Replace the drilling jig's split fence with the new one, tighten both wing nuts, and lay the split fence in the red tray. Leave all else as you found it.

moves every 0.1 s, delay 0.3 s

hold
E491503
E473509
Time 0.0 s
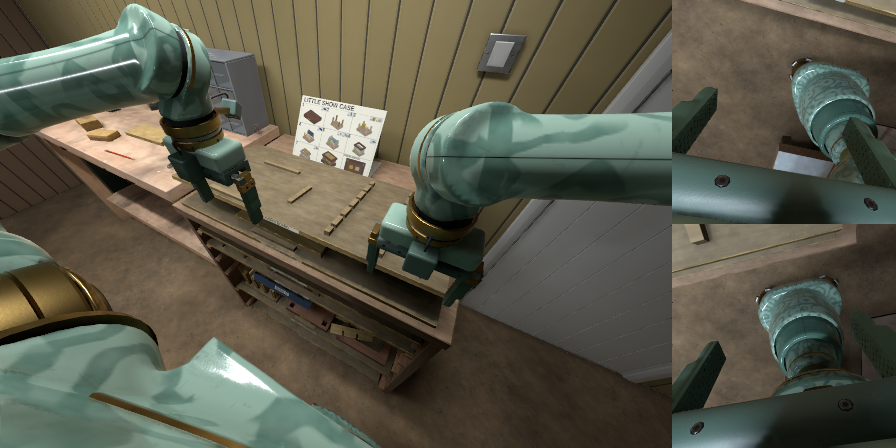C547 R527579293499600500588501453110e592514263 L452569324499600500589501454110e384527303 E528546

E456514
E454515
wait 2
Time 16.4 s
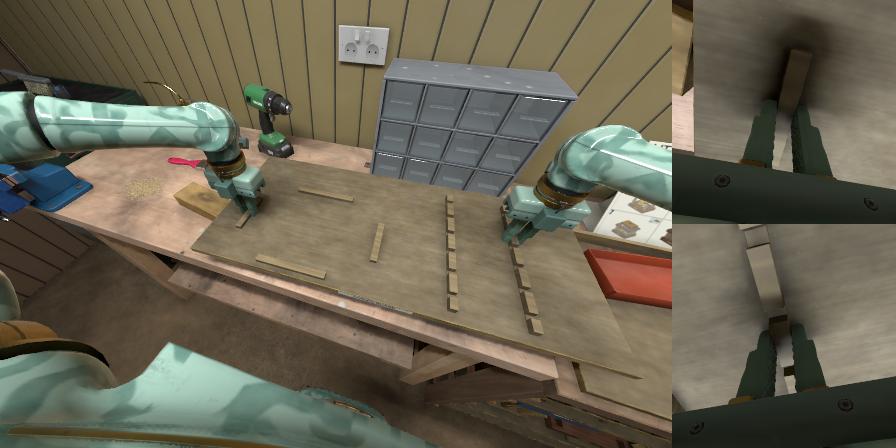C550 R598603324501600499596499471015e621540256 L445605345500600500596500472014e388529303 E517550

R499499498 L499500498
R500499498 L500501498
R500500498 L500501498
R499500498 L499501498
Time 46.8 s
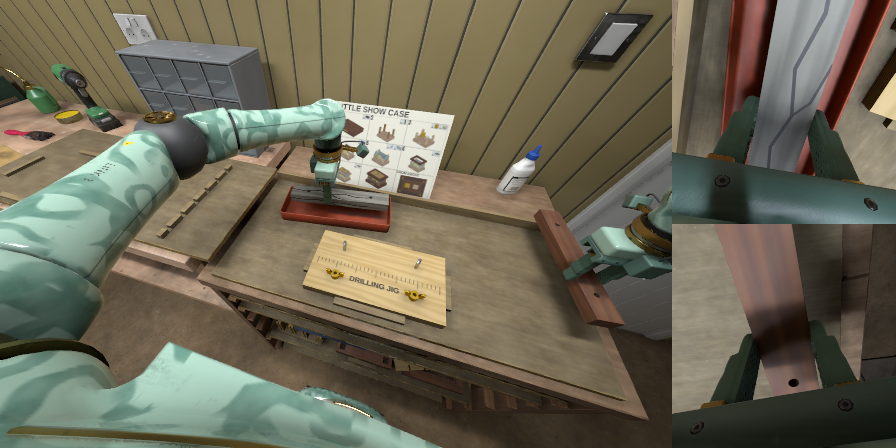C550 R625605302500600500598500481043e633543230 L494612369500600500485500401042e438545324 E517550

R472499508500482499500 L498516497500501500500
R467499509500482500500 L499515498
R462499510501482500500 L500514499
R459499511501482500500 L500512500
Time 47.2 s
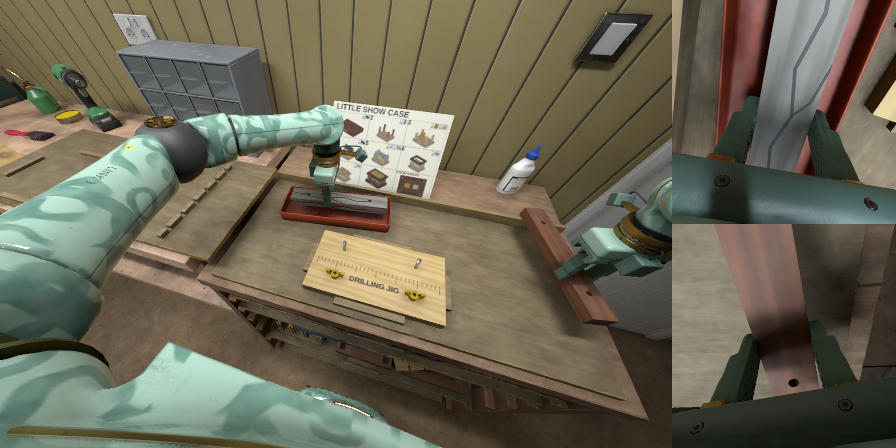C550 R618605304500600501600500498043e632544233 L493616368500600500484500401042e438548324 E517550

R456499512500482500500e490499526 L500509499
R456499512500482500500 L499507500501501500513
R456498513501482501500
R456499512501482501500
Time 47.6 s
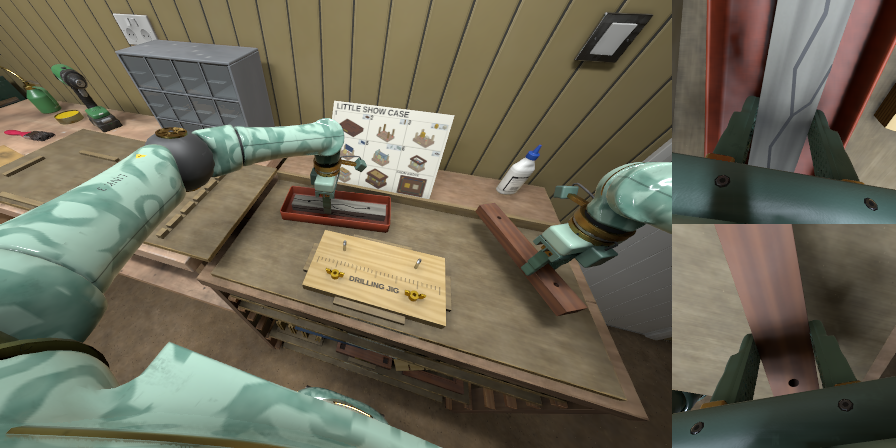C550 R601606309500600500597499525043e629545242 L493622368500600500483500401042e439551323 E517550

R456499512500482500500
R456499512500482500500 L500497499
R456499512501483501500 L500486499
R456499512501482501500 L500471499e496481503
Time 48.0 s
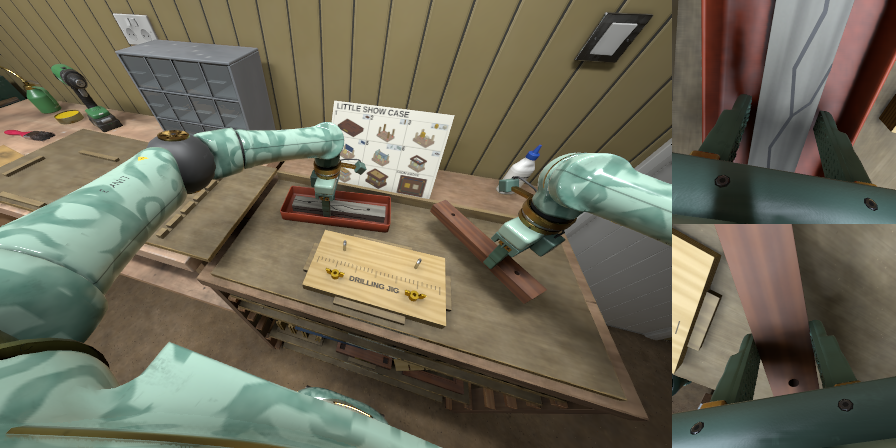C550 R582606314500600500587500550043e622546254 L493623368500600500482500402055e439551323 E517550

R456499512501482500500 L499457498500501500500
R456499512501482500500 L497451494499502500500
R457499512501482500500 L492460479499502500500
R459498511500482501500 L487475462500502500500
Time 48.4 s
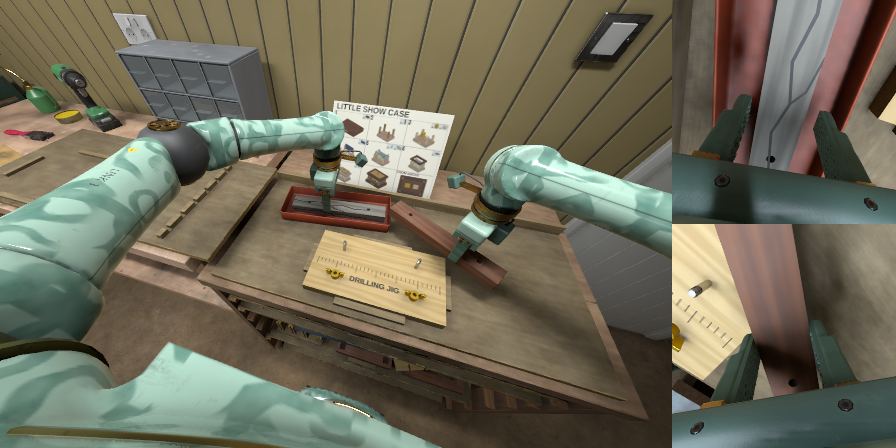C550 R563606320500600500570500571043e612547266 L493612368500600500482500402055e437545324 E517550

R463498509500483501500 L483488450500503500500
R470499508501483500500 L481496446499503500500
R477499506501482500500 L481500445499503501500
R484499504501483501500 L482500445
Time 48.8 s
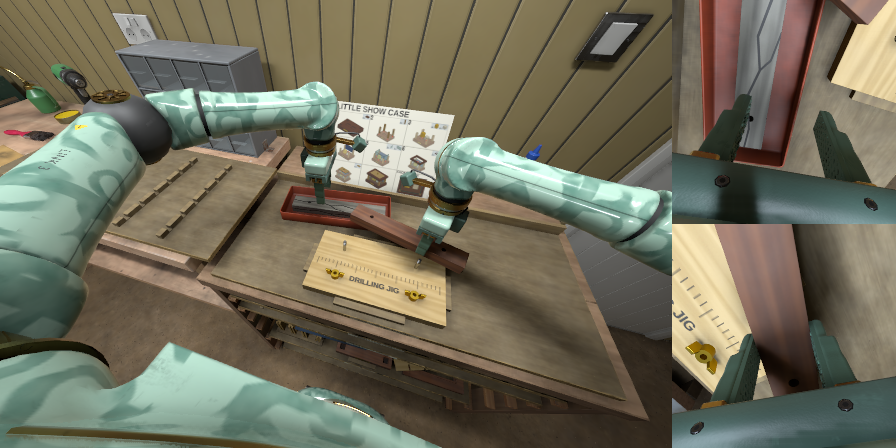C550 R546606324500600500549500587043e600549276 L489600354500600501479501402055e424537322 E517550

R492498502500490501500 L483500447499502500500
L483500451499503500500
L486500459499503500500
R500499499 L490500469499503501500
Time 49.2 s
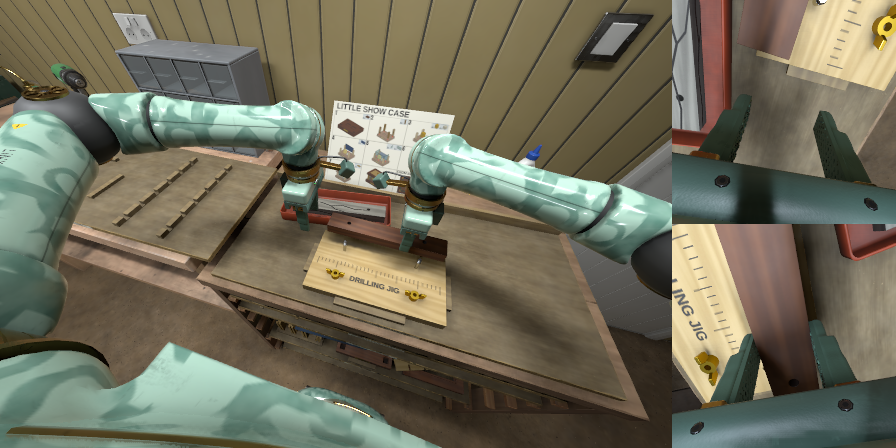C550 R539606326499600500528500596043e594550279 L481600332500600501475501403055e411535318 E517550

L494501482
hold
L499500498499500500500
hold
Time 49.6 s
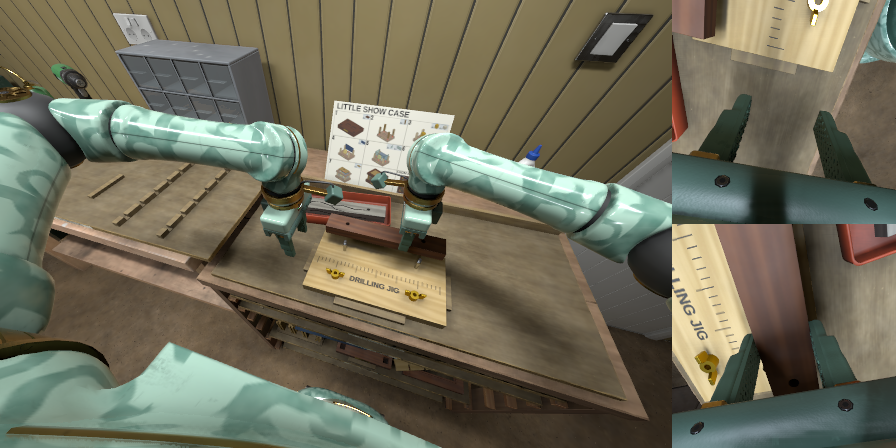C550 R539606326500600500528500596043e594550279 L477600319500600501472501404055e405535316 E517550

R500499498
R499499493
R498499488500499501500
R497498486
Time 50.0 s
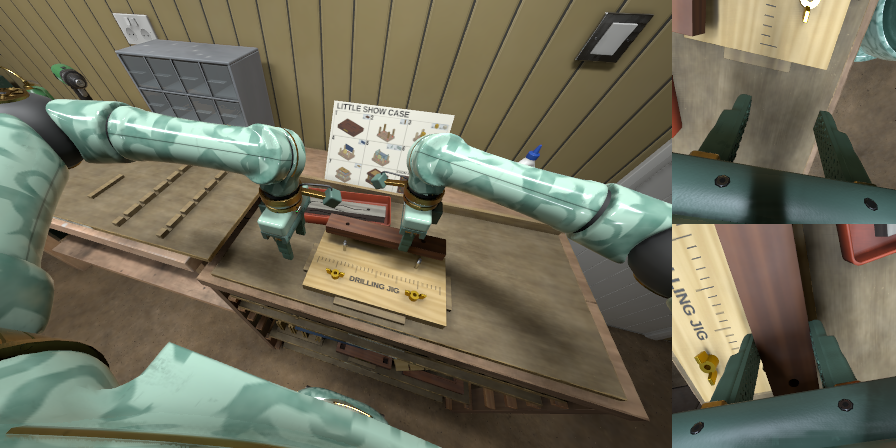C550 R539606326500600500529500596043e594550279 L477600318500600500472500404055e405535315 E517550

R497498486
R497499489
R498499493
R499500496500499501500
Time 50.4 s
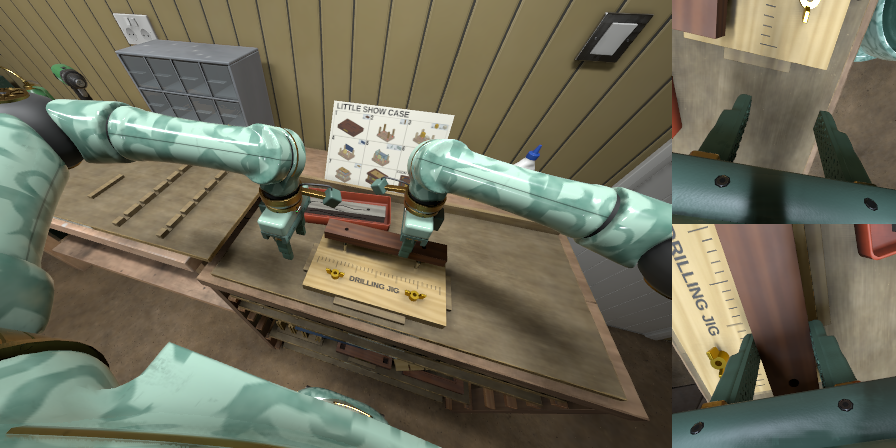C550 R538606320499600500528500596043e597550278 L477600318500600500472500404055e405535315 E517550

R500501498
R500504499
R499505500
hold
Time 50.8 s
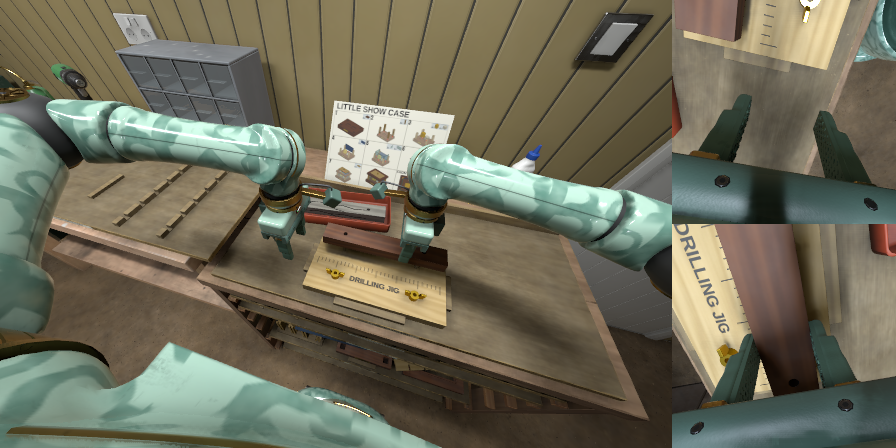C550 R538606319499600500527500596043e597550277 L477600318500600500472500404055e405535315 E517550

R500500499501500500500
hold
hold
R499500499
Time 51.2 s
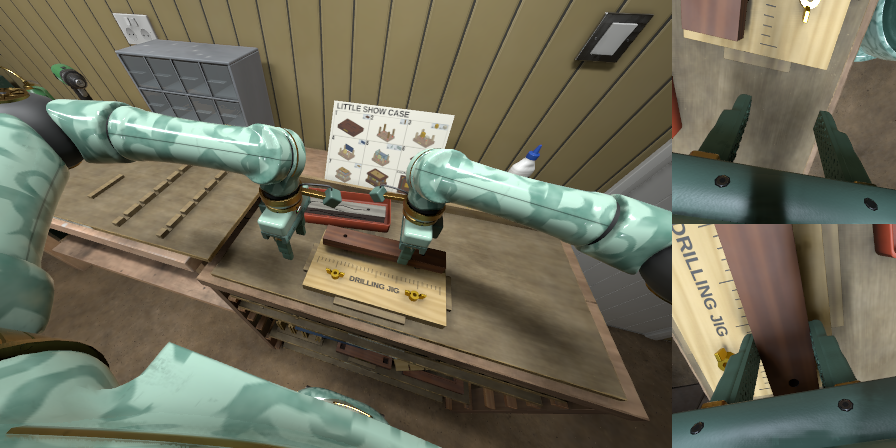C550 R538608319499600500527500596043e597551277 L477600318500600500472500404055e405535315 E517550

R499502499
R499505499500501500500
R500507500
R500505500
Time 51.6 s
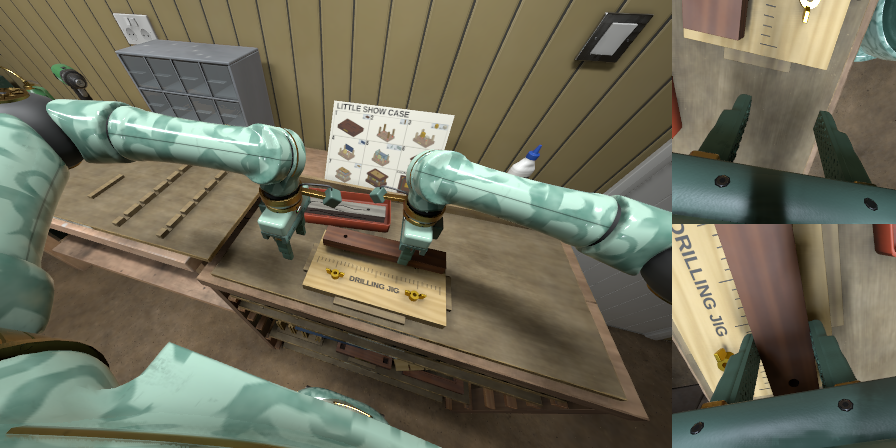C550 R538609319499600501527500596043e597552277 L477600318500600500472500404055e405535315 E517550

hold
hold
hold
R500502499
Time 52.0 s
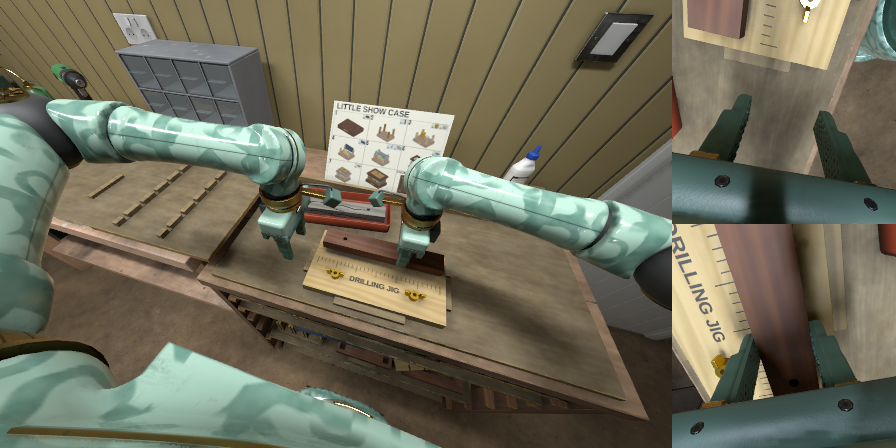C550 R537611319499600501528500596043e597553277 L477600318500600500472500404055e405535315 E517550

R500506499
R500509499
R499509500
R499508500
R500508499500500500516
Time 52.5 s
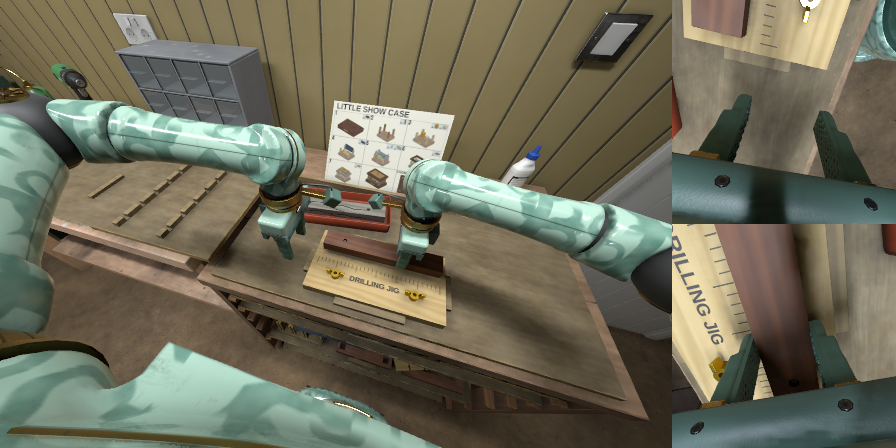C550 R538614319499600500528500596043e597555277 L477600318500600500472500404055e405535315 E517550

hold
hold
hold
hold
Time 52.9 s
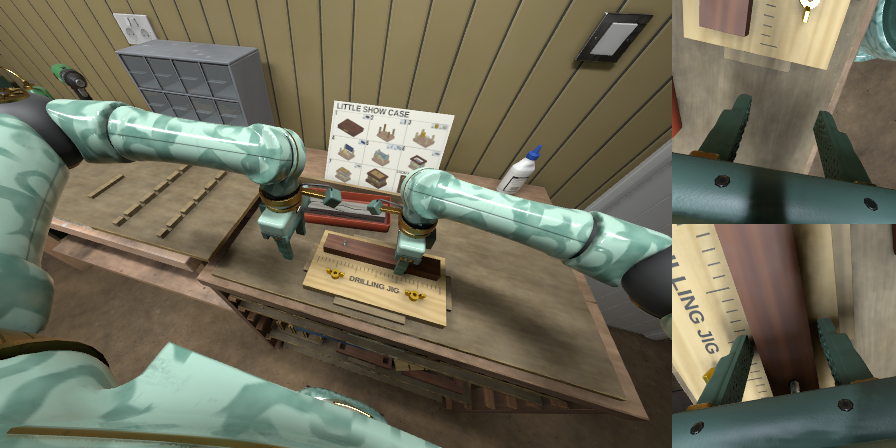C550 R537617319499600500528500596059e596557276 L477600318500600500472500404055e405535315 E517550

hold
R500490500 L508502497
R500480499 L517503494
R501474494e506486500 L524505491
R503474486 L527506490
R505483473 L529508489
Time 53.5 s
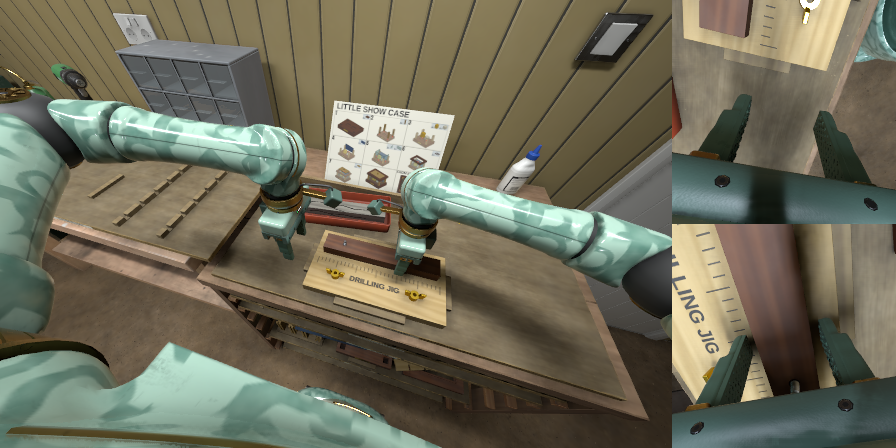C550 R538613319499600501528500596059e597554277 L480601317500600500472500404055e409535317 E517550

R508494464499500500475 L529511489500500499478
R508504464 L524515491
R506509470 L518517493
R504512477500501500500 L512516495
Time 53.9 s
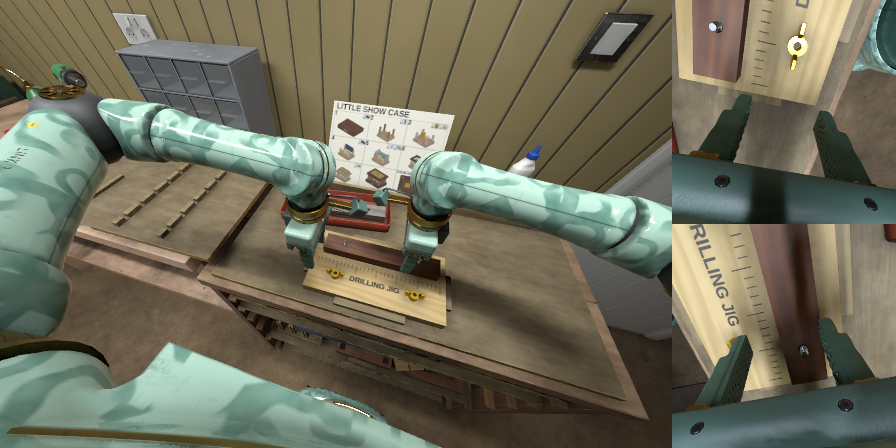C550 R539606311499600501528499596057e603550273 L491604314500600500472500404055e422537322 E517550

R503512484 L509513496
R501507492 L505507498
R500502497499500500500
hold
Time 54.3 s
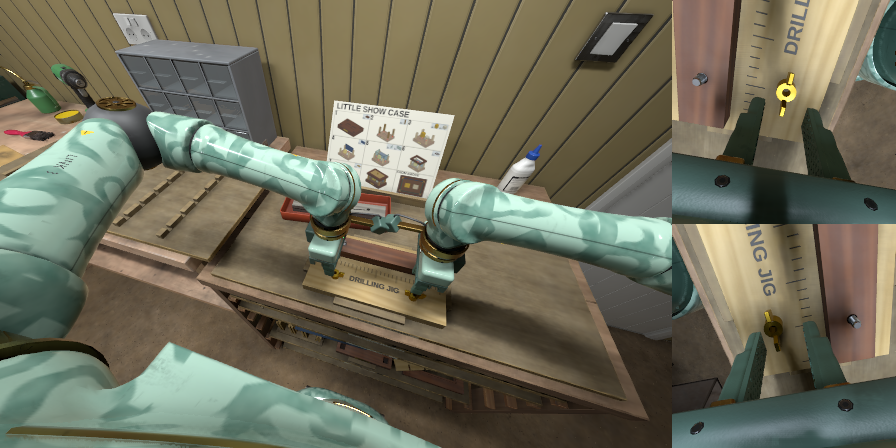C550 R542610299499600501529499596034e608552269 L498611311500600500472500404033e428541323 E517550

hold
R500505499500500500496 L499504499500500500496
R500510498 L498509499
R499512498 L498511499
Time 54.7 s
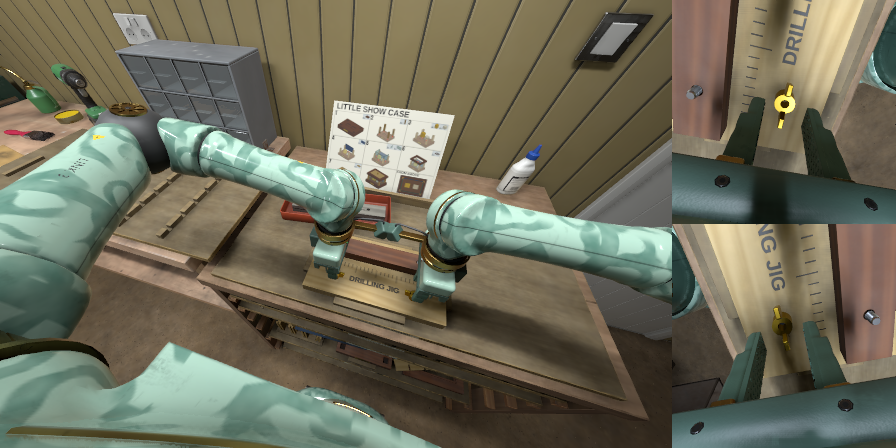C550 R542611298499600500529500596034e608552269 L499612311501600500472500404033e429542323 E517550

R499511499 L499510499
R500509500 L500508500
R500507499 L500506500
L500504499
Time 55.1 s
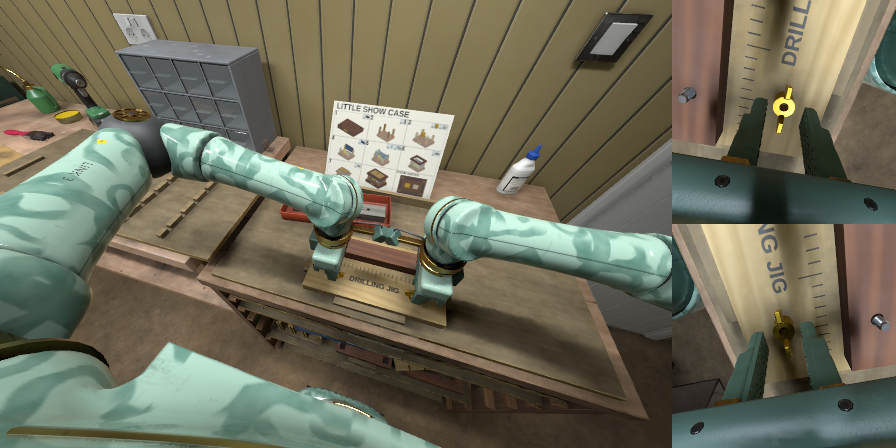C550 R542615298499600500529500596030e608556268 L498616311500600500472500404029e428545323 E517550

R500501500
L500499500
R500499499500500500470 L500499500500500500470
R500499499
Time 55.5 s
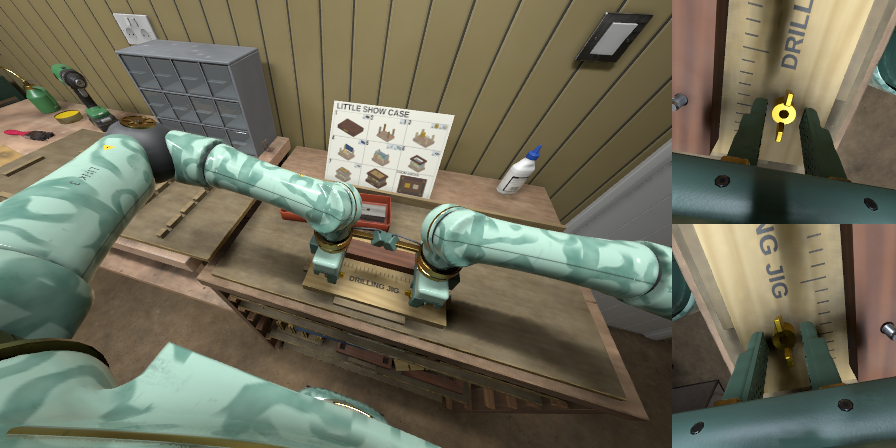C550 R542618298499600500529500596030e608557268 L498619311500600500472500404029e429546323 E517550

hold
hold
hold
hold
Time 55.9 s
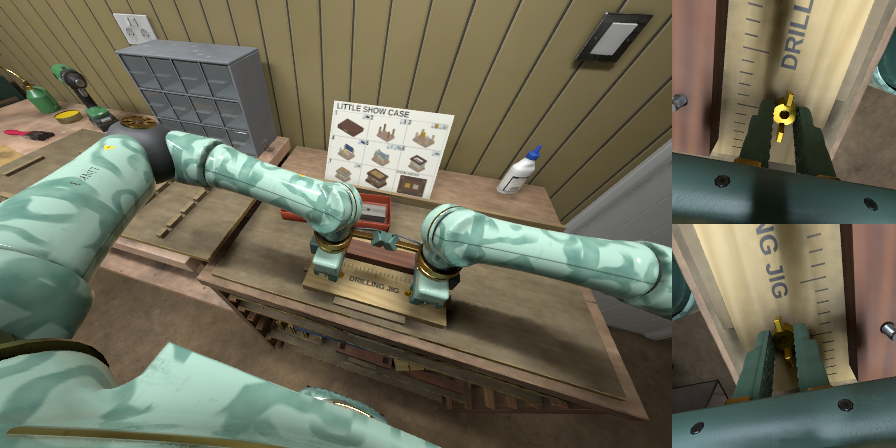C550 R542618298499600500529500596018e608557268 L498618311500600500472500404018e429546323 E517550

R500492500 L500492500
R500484500 L500484500
R500476500 L500476500
R500472502e501484503 L500472501
R503470510 L503470509
R506472519 L506472518
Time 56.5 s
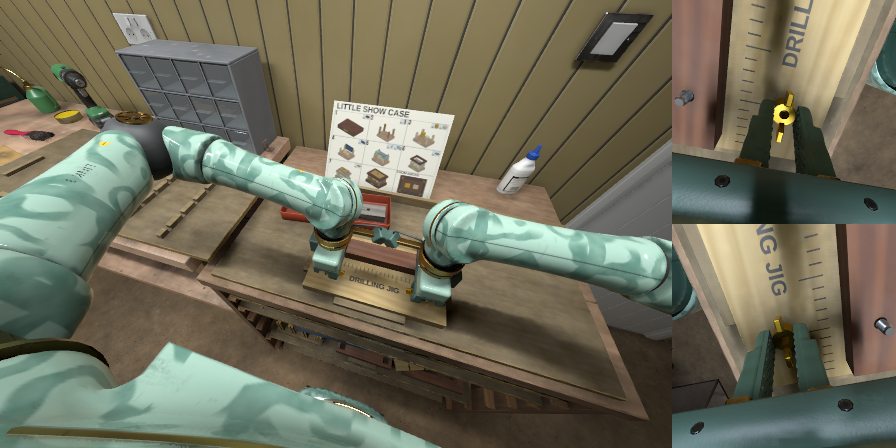C550 R542612298499600500528500596018e608553269 L498613311501600500472500404018e428542323 E517550

R508481526 L508481526
R509491530 L509491530
R508497528 L509497528501500500500
R507499524 L508499523
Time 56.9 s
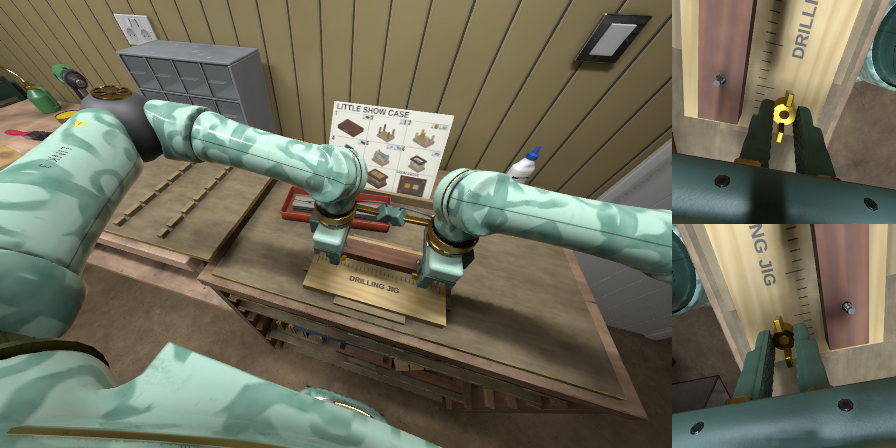C550 R543602304499600500528500596018e608546270 L500602316500600500472500404018e429535324 E517550

R505500517 L506499517
R503500512 L504499512
R502499506 L502500506
hold
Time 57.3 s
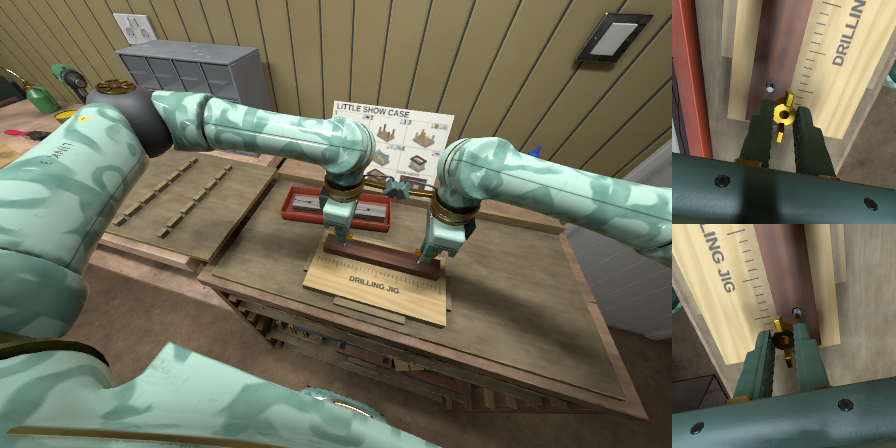C550 R547600316499600500529501596018e605546272 L504601328500600500472500404018e432535324 E517550

hold
hold
R499508498 L499507498
R498515496 L499514496
